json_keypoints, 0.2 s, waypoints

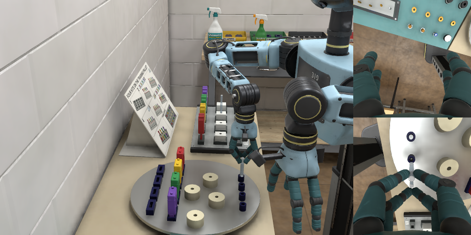R 284 -85 137, 0 0 -100, 96 -27 0, 4, tips 19 -11 131, 19 9 131, -19 6 130, -19 -6 130. L 359 443 338, 0 0 -100, 0 -100 0, 112, tips 19 66 131, 19 -66 131, -19 -66 131, -19 66 131. Base. Camera 688 1088 843, -14 -90 -42, -99 16 -2
{"right": {"points": [283.5, -85.0, 256.8, 272.3, -81.6, 136.8, 295.5, -88.1, 136.8], "thumb": [18.6, -10.9, 130.6], "index": [18.6, 9.3, 130.8], "middle": [-18.6, 5.9, 130.2], "ring": [-18.6, -5.8, 130.2]}, "left": {"points": [358.9, 443.5, 457.6, 358.6, 377.4, 337.8, 358.6, 509.1, 337.5], "thumb": [18.6, 66.1, 131.0], "index": [18.6, -66.1, 131.0], "middle": [-18.6, -66.1, 131.0], "ring": [-18.6, 66.1, 131.0]}, "base": [0.0, 0.0, 0.000]}

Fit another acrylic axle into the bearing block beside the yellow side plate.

{"right": {"points": [298.2, -112.4, 291.5, 288.5, -110.1, 171.5, 307.7, -115.5, 171.6], "thumb": [18.6, -0.9, 126.6], "index": [18.6, -5.7, 123.9], "middle": [-18.6, -7.1, 123.2], "ring": [-18.6, 7.2, 123.2]}, "left": {"points": [358.9, 443.5, 457.6, 358.5, 377.5, 337.7, 358.5, 509.2, 337.6]}}
